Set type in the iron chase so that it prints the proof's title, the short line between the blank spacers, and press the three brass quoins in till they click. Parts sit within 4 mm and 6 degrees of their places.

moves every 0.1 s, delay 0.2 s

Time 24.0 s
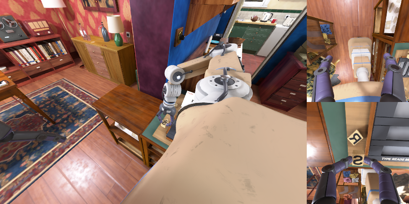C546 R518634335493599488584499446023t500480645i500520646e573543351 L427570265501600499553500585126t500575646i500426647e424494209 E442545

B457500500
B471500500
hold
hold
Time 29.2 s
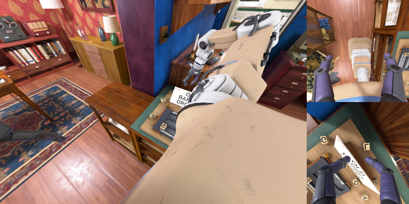C546 R568613406492598517592501538037t500473646i500526647e581521341 L426569265500600500553500585126t500575646i500426647e422495210 E442545

R509546510e486532515
R504541503502498500500e490529511
R501531498
R500518497
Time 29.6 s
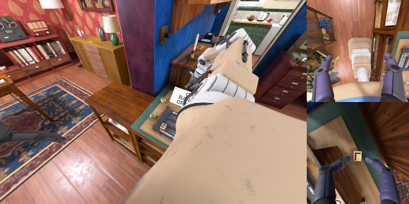C546 R574633414488597520587501549037t500473646i500526647e575532348 L426570265500600500553500585126t500575646i500426647e421494209 E442545

R500508498501501500500
hold
hold
hold
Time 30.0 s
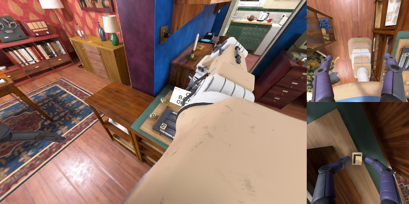C546 R574640414488597521587500549037t500473646i500526647e573539350 L426570265500600500553500585126t500575646i500426647e421494210 E442545

R498498499t500501500i500499499
R496499500
R497504499i500499500
R500509498
R500511498
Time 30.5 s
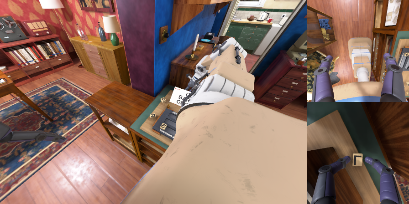C546 R573640414488597521587500549036t500473646i500525646e573540350 L426570265500600500553500585126t500575646i500426647e422495210 E442545

R500509498t500505500i500495500
R500505497
R501501497501501500500t500505500i500495500
Rt500505500i500495500
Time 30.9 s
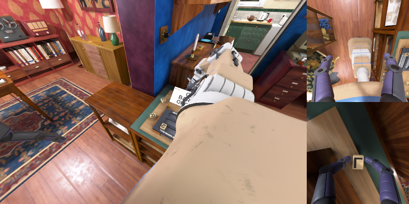C546 R573645415488597521587500549033t500475646i500524647e572544351 L426570265500600500553500585126t500575646i500426647e422494210 E442545

Rt500502500i500496499
Rt500506498i500489496
Rt500511496i500482493
Rt500512495i500481492
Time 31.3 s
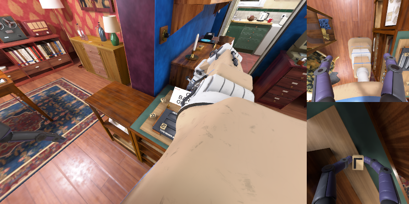C546 R573646414488597522588500548026t500479646i500521647e572544351 L426570265500600500553500585126t500575646i500426647e422494210 E442545

Rt500513495i500480493
hold
R501498497
hold
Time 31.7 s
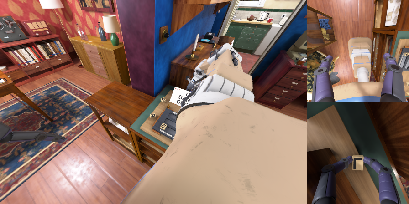C546 R573646414488597522588500548023t500480646i500520646e572544351 L426570265500600500553500585126t500575646i500426647e422495210 E442545

hold
hold
R501491497
R501483497
R501469498
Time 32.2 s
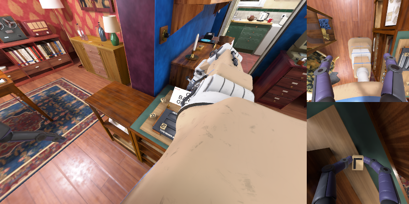C546 R573646414488597522588500548023t500480646i500519646e572544351 L426570265500600500553500585126t500575646i500426647e422495210 E442545

R500459497
R498452495500503500500
R496450493499508500500
R493449489499516501500
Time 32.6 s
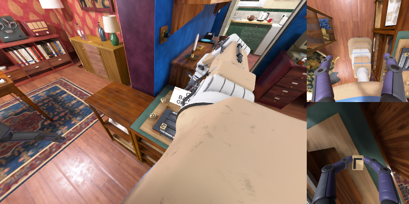C546 R573633414488597522588500547023t500480646i500519646e574530348 L426570265500600500553500585126t500575646i500426647e422494210 E442545

R490451484500525501500
R485459478500535500500
R481470473499542500500
R479484470499549500500
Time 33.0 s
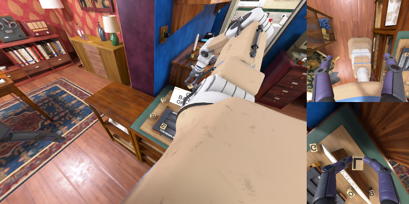C546 R570613410495597525598500521023t500480646i500519646e577514341 L426570265500600499553500585126t500575646i500426647e422495210 E442545

R478493469499554501500
R477498469500555501500
R476499468500556500500e485510516
R477499468499555500500e476502517
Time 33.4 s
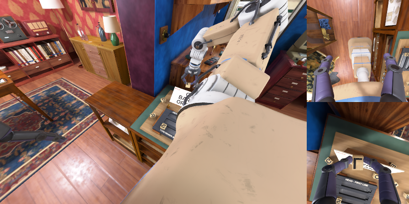C546 R563607400509597523592500462023t500480646i500519646e577511340 L426570265500600500553500585126t500575646i500426647e422495210 E442545

R477499467499557501500e468493516
R478499468499556501500e467490513
R477499467499557501500e471492510
R478500468499556501500e481499508
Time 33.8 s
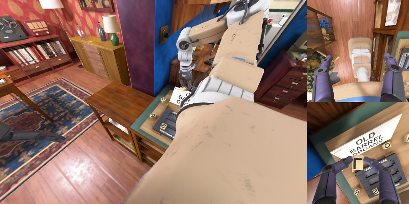C546 R553607387523597510537501407023t500480646i500519646e569511345 L426570265500600500553500585126t500575646i500426647e422494210 E442545

R479500468499556501500e488500505
R479499468499556501500e497503503
R479499467500557501500e503503500
R479500468500557501500e513507498
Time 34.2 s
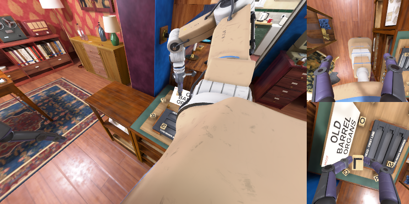C546 R544607374523597490459501409023t500480646i500519646e561509348 L426570265500600500553500585126t500575646i500426647e422494210 E442545

R480503468499556501500e521514497
R480513468499555501500e525523498
R480525469500553501500e523527499
R482536472500548501500e517527501
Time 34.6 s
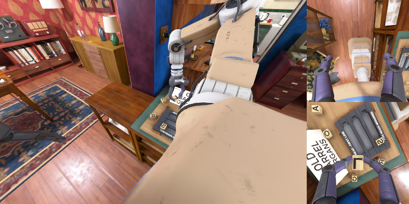C546 R535608360509597477406501467023t500480646i500519646e566511347 L426570265500600500553500585126t500575646i500426647e422494210 E442545

R485543476500541501500
R488545481500531501500
R492540486500522500500
R496531491500513500500
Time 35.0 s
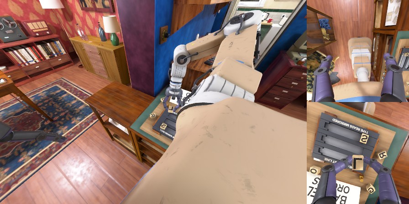C546 R527623349492597477406500533023t500480646i500519646e573522348 L426570265500600500553500585126t500575646i500426647e422495210 E442545

R499519496500506500500
R500509498
hold
hold
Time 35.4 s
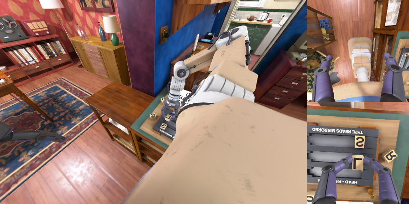C546 R524636346488597478415501553023t500480646i500519646e572531350 L426570265500600500553500585126t500575646i500426647e422494210 E442545

hold
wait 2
R500498500
hold
hold
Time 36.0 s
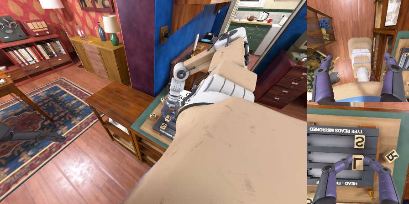C546 R524637346487597479415501553023t500480646i500519646e572532350 L426570265500600500553500585126t500575646i500426647e422494210 E442545

hold
R500504499500501501500
R500509499500502500500
R501510499
R501509499
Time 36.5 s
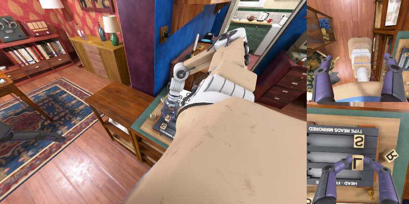C546 R524638346487597479416500554023t500480646i500519646e572532350 L426570265500600500553500585126t500575646i500426647e422494210 E442545

R501506499
R501502500501500501500
R500501499
R499501498
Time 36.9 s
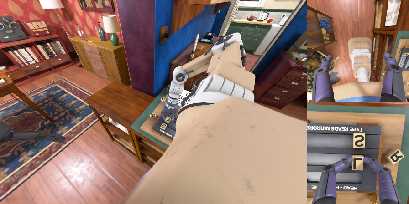C546 R524642346487597478416501554023t500480646i500519646e572536351 L426570265500600500553500585126t500575646i500426647e422494210 E442545

R499502500
R499502501
hold
hold
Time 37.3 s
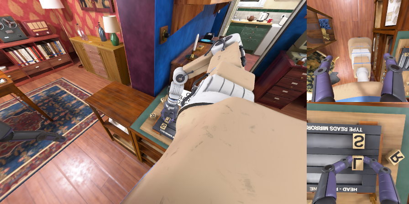C546 R524643346486597479416500555023t500480646i500519646e572537351 L426570265500600500553500585126t500575646i500426647e422495210 E442545

hold
Rt500510497i500486496
R500501499t500504499i500495499
Rt500499500i500501500
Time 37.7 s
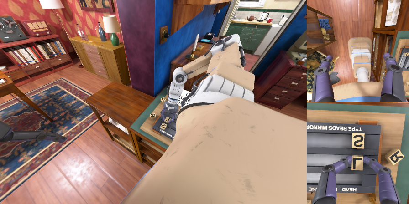C546 R523643347486597479416500555023t500479646i500519646e572537351 L426570265500600500553500585126t500575646i500426647e422495210 E442545

Rt500498499i500504500
R501499499t500498500i500505501
R501497499
R501493499t500499500
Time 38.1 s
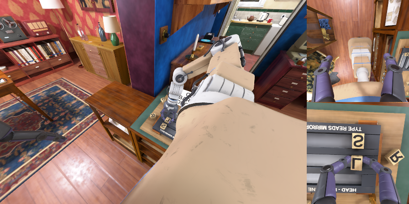C546 R523644347486597479416500555026t500475646i500519645e572537352 L426570265500600500553500585126t500575646i500426647e422495210 E442545

R500487500500500499500t500495500i500509501
R500480505501502499500t500494500i500509501
R499476513503504498500i500507500
R499481524505507496500
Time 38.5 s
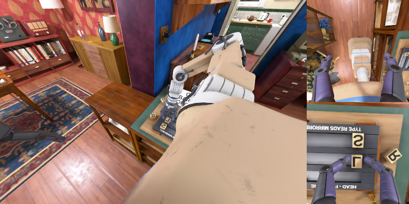C546 R523640347487597480416500555037t500472646i500526646e572535351 L426570265500600500553500585126t500575646i500426647e422494210 E442545

R499489535508509494500
R498496546510512492500
R497497554511514491500
R498498546509513492500
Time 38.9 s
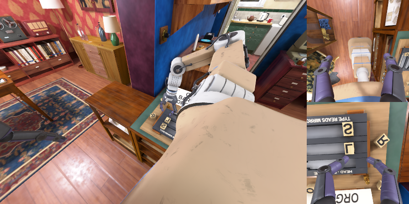C546 R523635360491599489423500563045t500469646i500531646e572534351 L426570265500600500553500585126t500575646i500426647e422495210 E442545

R499499533507510493500
R499499527506508494500e480522507
R499499525505507494500e477507509
R498499529506508493500e473500510
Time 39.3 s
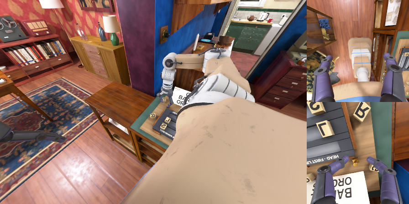C546 R522635378501600500435500576045t500469646i500531646e566548353 L426570265500600500553500585126t500575646i500426647e422494210 E442545

R497499535506509492500e465500511
R497500536506510492500e462500510
R498505531506508493500e465502507
R499510523505506495500e470503505
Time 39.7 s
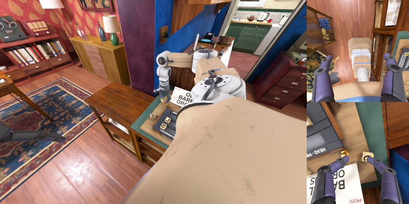C546 R522635391511599506444501583045t500469646i500531646e556549357 L426570265500600500553500585126t500575646i500426647e422495210 E442545

R500511512503503497500
R500508504
hold
R500500498501500500500
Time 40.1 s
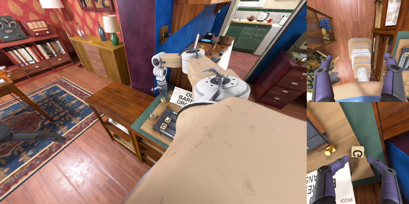C546 R522639400518598510451501587045t500469646i500531646e545550359 L426570265500600500553500585126t500575646i500426647e422494210 E442545

hold
hold
hold
hold
hold
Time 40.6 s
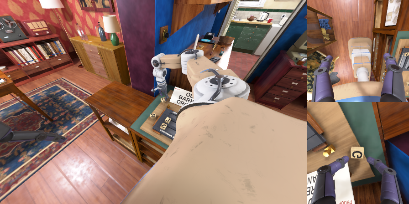C546 R522640400518598511451500587045t500469646i500531646e544551359 L426570265500600500553500585126t500575646i500426647e422494210 E442545

R500498498
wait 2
R500504497500499500500t500501500i500499500
R500510495t500504499i500495499
R501511496500499500500t500501500i500499500
R501509497t500505499i500494499
R501505498t500504500i500497500
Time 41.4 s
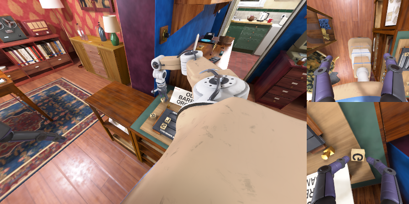C546 R522643399519598510450500586041t500471646i500528646e544552359 L426570265500600500553500585126t500575646i500426647e422494210 E442545

R500502498t500505500i500496500
Rt500504501i500497501
Rt500501500i500499500
Rt500505498i500492498
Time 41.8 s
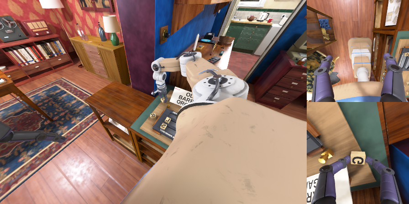C546 R522646399518598511449500586034t500475646i500525647e543553359 L426570265500600500553500585126t500575646i500426647e422494210 E442545

Rt500510496i500485495
R501497499t500513496i500482494
R501492498t500512496
R500485498500499500500t500513496i500481494
R498476496500496500500
R496470492500492500500
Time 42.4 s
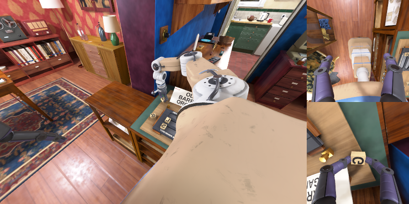C546 R522644399518598511449500586031t500477645i500524646e544553359 L426570265500600500553500585126t500575646i500426647e422494210 E442545

R492474486500485500500e508484501
R487483480500478500500e506485501
R481492474500469499500
R477496468500460500500
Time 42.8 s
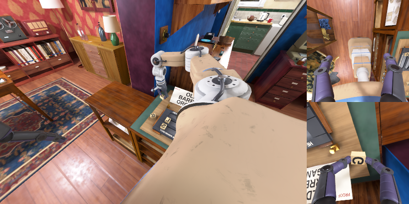C546 R519635396516598513436500577031t500477645i500524646e548548359 L426570265500600500553500585126t500575646i500426647e422495210 E442545

R473498463500454500500
R471498460500450500500
R469499460499449500500
R470499461499449500500
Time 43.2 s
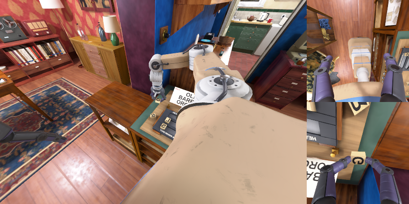C546 R508634383506598521404500528031t500477645i500524646e551546359 L426570265500600500553500585126t500575646i500426647e422495210 E442545

R470498461500449500500
R471498462500451500500e491499502
R475498467500457500500
R478498471499463500500
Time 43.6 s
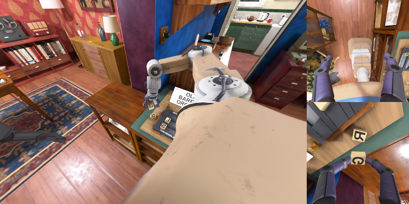C546 R495634367491598520410501457031t500477645i500524646e551547359 L426570265500600500553500585126t500575646i500426647e422495210 E442545

R484499478499472500500
R489500484500480500500
R493500490500488500500
R497500495
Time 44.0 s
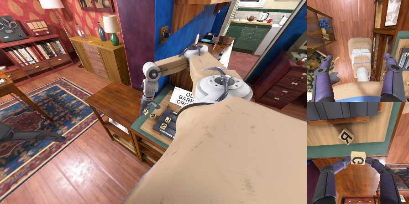C546 R487634357483598513440500420031t500477645i500524646e547546360 L426570265500600500553500585126t500575646i500426647e422494210 E442545

R500500498
R501499498500500500500
hold
R500498499
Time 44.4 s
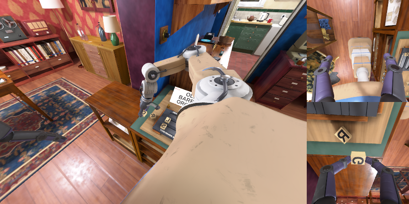C546 R485634355482598511446500416031t500477645i500524646e546547360 L426570265500600500553500585126t500575646i500426647e422494210 E442545

B499500500
B493500500
B481500500
B468500500
B455499500
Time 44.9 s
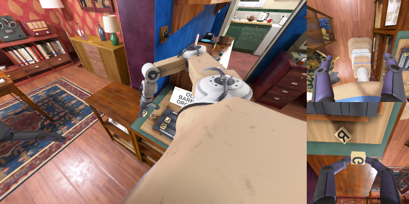C546 R486634355483598511446500416031t500477645i500524646e546547359 L426570265500600499553500585126t500575646i500426647e423494209 E442545

B446499500
B437499500
B436499499
B435499499
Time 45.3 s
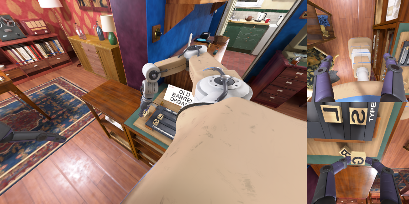C546 R486634355482598511446500416031t500477645i500524646e547547359 L427569264500600500553500585126t500575646i500426647e423494209 E442545

B438500500
B445500500
B454499500
B465499500
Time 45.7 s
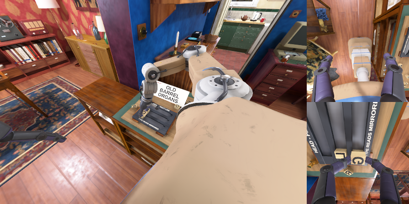C546 R485634355482598511446500416031t500477645i500524646e545547360 L426569265500600500553500585126t500575646i500426647e422494210 E442545

B479500500
hold
hold
hold
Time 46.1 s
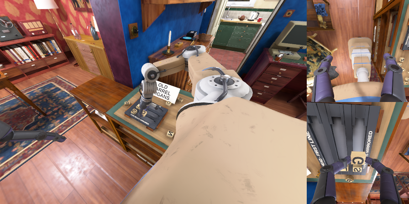C546 R484634356482598511446500416031t500477645i500524646e544547361 L426569265500600500553500585126t500575646i500426647e421495211 E442545

hold
hold
hold
hold
